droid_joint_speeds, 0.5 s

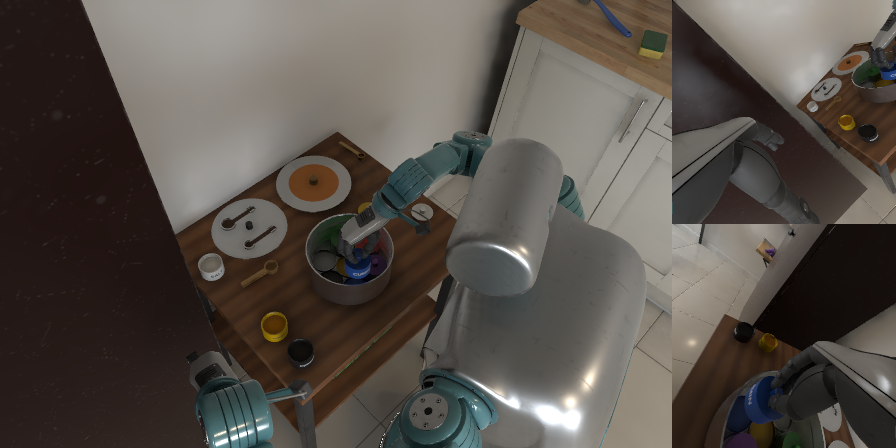R joints 69 39 -56 137 57 -86 35, 412 -76 149, 0 0 -100, 67 74 0, 6, tips 16 35 124, 24 56 125, 7 56 125. L joints 73 96 -20 126 107 -84 17, 386 360 338, 0 0 -100, -94 34 0, 96, tips 15 12 123, 21 -106 124, 4 -106 125. Torso joints 205. Base. Camera 103 508 1116, 32 -52 -79, -85 -53 0

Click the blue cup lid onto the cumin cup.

[-0.24, 0.05, -0.13, -0.05, -0.28, 0.20, -0.09, 1.00, 0.000, 0.000, 0.000, 0.000, 0.000, 0.000, 0.000, 0.000, 0.000, 0.00, 0.00, 0.00, 0.00, 0.00, 0.00, 0.00, 0.00, 0.000, 0.000, 0.000, 0.000, 0.000, 0.000, 0.000, 0.000, 0.000, 0.000, 0.000, 0.000, 0.000]
